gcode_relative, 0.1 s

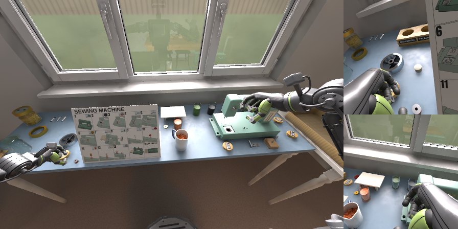R 417 -326 321, 9 49 -87, 98 -18 0, 25, tips 17 19 106, 16 75 108, 6 43 74, -10 40 66, -21 39 60. L 467 497 56, 13 -22 -97, -87 -50 -1, 13, tips 17 -27 106, 17 -68 107, 6 -43 75, -10 -40 66, -21 -39 60. Base. Camera 104 -9 637, 73 -8 -68, -11 -99 0

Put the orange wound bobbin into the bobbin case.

T1 G91 G1 X0.0 Y0.0 Z0.0 A0.0 B0.0 C0.0 S25.4
T2 G91 G1 X-0.1 Y-3.3 Z-9.0 A0.0 B0.0 C0.0 S13.3
